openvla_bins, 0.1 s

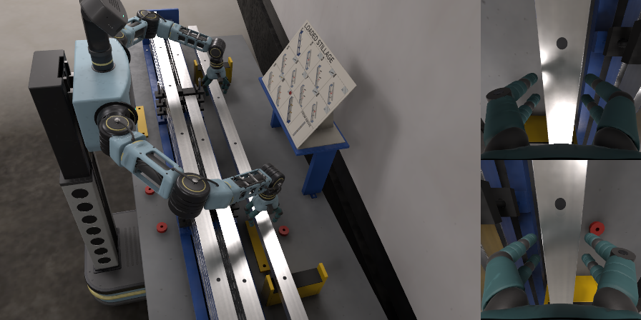R 76 201 1365, -8 67 74, 96 -14 24, 68, tips 19 -42 131, 19 42 131, -19 42 131, -19 -42 131. L -117 -330 1828, -8 67 74, -96 15 -24, 68, tips 19 42 131, 19 -42 131, -19 -42 131, -19 42 131. Base. Camera 1265, 8 -67 -74

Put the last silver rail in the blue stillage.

128 128 128 128 128 128 132 128 128 128 128 128 128 128 128 128 128 128 128 128 128 128 128 128 128 132 128 128 128 128 128 128 128 128 128 128 128 128 128 128 128
